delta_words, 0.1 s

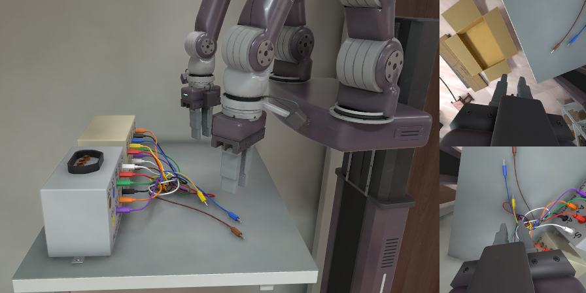R -36 326 991, 3 100 -2, -75 1 -66, 25. L 36 289 615, -4 100 3, 52 -1 85, 25. Base. Camera 524, 1 34 94, 100 -4 0

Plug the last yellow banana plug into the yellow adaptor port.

R down 6 L right 0 tipaway 0 B500500500
